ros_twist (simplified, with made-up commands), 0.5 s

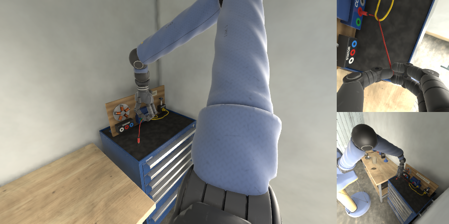R 538 -688 180, 0 -1 -100, -100 1 0, 0, tips 0 -11 159, 15 6 160, -15 5 160. Base. Head -64 27. Camera 94 -93 603, 39 -80 -46, -90 -44 0

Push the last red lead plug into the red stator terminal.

twist: {linear: {x: 0.001, y: 0.002, z: 0.001}, angular: {x: 0.00, y: 0.00, z: 0.00}}
gripper: {position: 0.000}
thumb: {thumb_x: 0.000, thumb_y: 0.000, thumb_z: 0.000}
index: {index_x: 0.000, index_y: 0.000, index_z: 0.000}
middle: {middle_x: 0.000, middle_y: 0.000, middle_z: 0.000}
cmd_vel: {linear: {x: 0.000, y: 0.000}, angular: {z: 0.000}}
head: {pan: 0.00, tilt: 0.00}
